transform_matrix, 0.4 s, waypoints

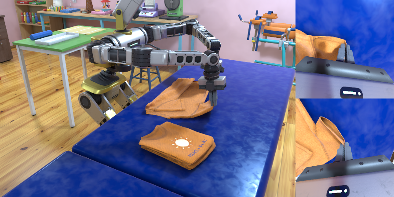R 598 -86 66, 16 2 -99, 98 6 16, 3. L 462 248 34, 0 0 -100, 99 12 0, 4. Base. Camera 924 -1173 615, -48 77 -43, 85 52 -1
right matrix: -0.066 0.985 0.160 0.598 0.998 0.064 0.016 -0.086 0.005 0.161 -0.987 0.066; gripper: 0.003
left matrix: -0.122 0.993 -0.004 0.462 0.993 0.122 -0.001 0.248 -0.001 -0.004 -1.000 0.034; gripper: 0.004
base: 0.000 0.000 0.000

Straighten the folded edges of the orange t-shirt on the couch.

right matrix: -0.058 0.992 0.113 0.576 0.998 0.057 0.010 -0.087 0.004 0.114 -0.993 0.102; gripper: 0.005
left matrix: -0.132 0.991 0.010 0.456 0.991 0.132 -0.002 0.247 -0.003 0.009 -1.000 0.043; gripper: 0.005
